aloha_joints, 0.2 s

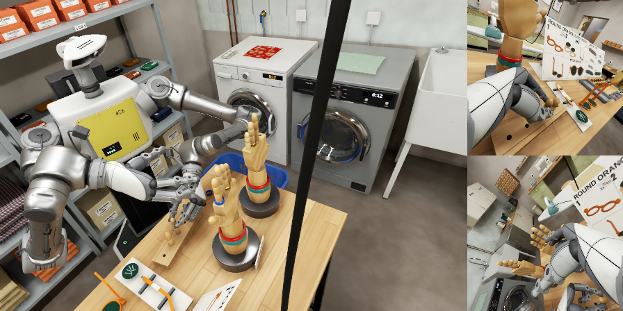R joints 65 31 -5 90 -108 82 -96, 658 -15 324, -10 95 -28, 95 0 -32, 104, tips 9 -10 133, 25 112 135, 7 113 135, -11 113 131. L joints 55 45 -43 115 -134 52 -81, 589 -50 80, 4 -84 -55, -100 -4 -2, 5, tips 16 -34 134, 17 -64 136, 7 -47 80, -11 -43 71. Torso joints 608. Base. Camera 1120 -190 728, -62 45 -65, 67 74 -12
[0.968, 0.780, -0.751, 2.010, -2.330, 0.908, -1.419, 0.05, 0.016, -0.034, 0.134, 0.017, -0.064, 0.136, 0.007, -0.047, 0.080, -0.011, -0.043, 0.071, 1.135, 0.540, -0.092, 1.565, -1.880, 1.426, -1.670, 1.00, 0.009, -0.010, 0.133, 0.025, 0.112, 0.135, 0.007, 0.113, 0.135, -0.011, 0.113, 0.131, 0.608, 0.000, 0.000, 0.000]

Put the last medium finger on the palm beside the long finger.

[0.968, 0.780, -0.751, 2.011, -2.330, 0.909, -1.419, 0.00, 0.017, -0.043, 0.131, 0.018, -0.055, 0.132, 0.007, -0.047, 0.077, -0.011, -0.044, 0.068, 1.135, 0.540, -0.092, 1.565, -1.879, 1.426, -1.670, 1.00, 0.009, -0.010, 0.133, 0.025, 0.112, 0.135, 0.007, 0.113, 0.135, -0.011, 0.113, 0.131, 0.608, 0.000, 0.000, 0.000]
